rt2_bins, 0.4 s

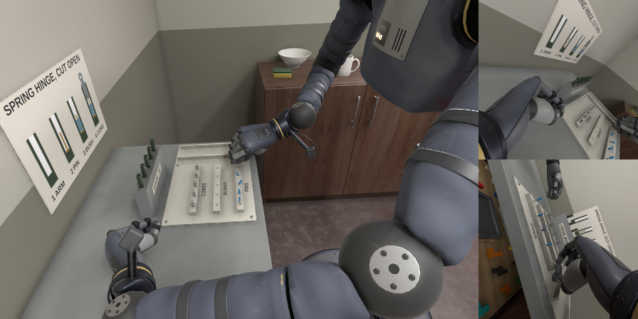R 418 -117 19, 62 -21 -76, 70 60 40, 0, tips 18 39 106, 19 53 108, 6 44 68, -10 41 60, -22 40 55. L 592 139 68, -37 -86 -34, -92 40 0, 0, tips 14 -39 123, 22 -48 125, 4 -49 125, -12 -51 122, -28 -53 110. Base. Camera 436 547 499, -4 -81 -58, -100 7 -3

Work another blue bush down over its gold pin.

0 128 130 130 103 98 158 255 128 128 128 128 128 128 128 128 128 128 128 128 128 128 128 128 128 128 128 128 128 255 128 128 128 128 128 128 128 128 128 128 128 128 128 128 128 128 128 128
